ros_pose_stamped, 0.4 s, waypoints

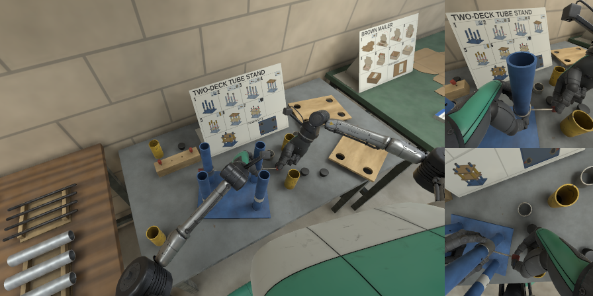R 464 -246 93, -40 80 -44, 44 -25 -86, 3, tips 15 33 124, 16 57 126, 7 45 62, -10 43 56, -22 42 51. L 499 -162 99, -12 -53 -84, -99 16 4, 36, tips 15 -20 124, 24 -71 125, 6 -71 125, -10 -43 56, -22 -42 51. Base. Camera 161 112 770, 56 -24 -79, -44 -90 -4
right_pose: {position: {x: 0.4644, y: -0.2461, z: 0.0927}, orientation: {x: -0.790, y: -0.312, z: 0.046, w: 0.525}}
right_gripper: {position: 0.0025}
right_thumb: {thumb_x: 0.0153, thumb_y: 0.0333, thumb_z: 0.1240}
right_index: {index_x: 0.0161, index_y: 0.0569, index_z: 0.1257}
right_middle: {middle_x: 0.0066, middle_y: 0.0448, middle_z: 0.0624}
right_ring: {ring_x: -0.0099, ring_y: 0.0429, ring_z: 0.0559}
right_little: {little_x: -0.0218, little_y: 0.0418, little_z: 0.0506}
left_pose: {position: {x: 0.4989, y: -0.1615, z: 0.0995}, orientation: {x: 0.628, y: -0.724, z: 0.169, w: 0.231}}
left_gripper: {position: 0.0361}
left_thumb: {thumb_x: 0.0155, thumb_y: -0.0201, thumb_z: 0.1241}
left_index: {index_x: 0.0241, index_y: -0.0712, index_z: 0.1252}
left_middle: {middle_x: 0.0059, middle_y: -0.0713, middle_z: 0.1251}
left_ring: {ring_x: -0.0100, ring_y: -0.0431, ring_z: 0.0558}
left_little: {little_x: -0.0220, little_y: -0.0421, little_z: 0.0508}
base: {forward: 0.0000, left: 0.0000, turn_left: 0.000}

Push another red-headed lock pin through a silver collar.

right_pose: {position: {x: 0.4659, y: -0.2436, z: 0.0935}, orientation: {x: -0.790, y: -0.311, z: 0.047, w: 0.525}}
right_gripper: {position: 0.0000}
right_thumb: {thumb_x: 0.0175, thumb_y: 0.0444, thumb_z: 0.1203}
right_index: {index_x: 0.0174, index_y: 0.0455, index_z: 0.1219}
right_middle: {middle_x: 0.0065, middle_y: 0.0448, middle_z: 0.0631}
right_ring: {ring_x: -0.0100, ring_y: 0.0431, ring_z: 0.0558}
right_little: {little_x: -0.0215, little_y: 0.0418, little_z: 0.0505}
left_pose: {position: {x: 0.4989, y: -0.1615, z: 0.0996}, orientation: {x: 0.627, y: -0.724, z: 0.168, w: 0.231}}
left_gripper: {position: 0.0214}
left_thumb: {thumb_x: 0.0173, thumb_y: -0.0352, thumb_z: 0.1210}
left_index: {index_x: 0.0221, index_y: -0.0622, index_z: 0.1232}
left_middle: {middle_x: 0.0069, middle_y: -0.0653, middle_z: 0.1231}
left_ring: {ring_x: -0.0101, ring_y: -0.0433, ring_z: 0.0556}
left_little: {little_x: -0.0217, little_y: -0.0421, little_z: 0.0509}
